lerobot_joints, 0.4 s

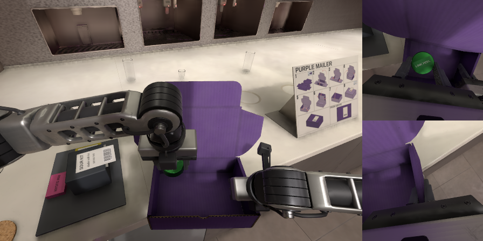R joints 58 55 -88 135 -149 82 -96, 373 -174 70, 49 0 -87, 0 -100 0, 9. L joints 76 20 -78 115 -113 100 -91, 384 15 168, 24 -4 -97, -3 -100 4, 54. Torso joints 474. Base. Head -1 38. Camera 126 -1 510, 79 -1 -62, -2 -100 0
{"right_j1.pos": 58.2, "right_j2.pos": 55.2, "right_j3.pos": -87.7, "right_j4.pos": 135.5, "right_j5.pos": -148.8, "right_j6.pos": 82.1, "right_j7.pos": -96.0, "right_grip.pos": 8, "left_j1.pos": 76.3, "left_j2.pos": 20.4, "left_j3.pos": -78.0, "left_j4.pos": 115.5, "left_j5.pos": -112.9, "left_j6.pos": 99.6, "left_j7.pos": -91.4, "left_grip.pos": 49, "t1.pos": 474.1, "forward.pos": 0.0, "left.pos": 0.0, "turn_left.pos": 0.0, "pan.pos": -0.9, "tilt.pos": 38.2}

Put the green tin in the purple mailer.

{"right_j1.pos": 58.1, "right_j2.pos": 55.2, "right_j3.pos": -87.7, "right_j4.pos": 135.4, "right_j5.pos": -149.0, "right_j6.pos": 81.9, "right_j7.pos": -95.9, "right_grip.pos": 0, "left_j1.pos": 75.1, "left_j2.pos": 9.2, "left_j3.pos": -83.7, "left_j4.pos": 104.1, "left_j5.pos": -117.5, "left_j6.pos": 95.0, "left_j7.pos": -88.0, "left_grip.pos": 40, "t1.pos": 475.2, "forward.pos": 0.0, "left.pos": 0.0, "turn_left.pos": 0.0, "pan.pos": -0.9, "tilt.pos": 38.2}
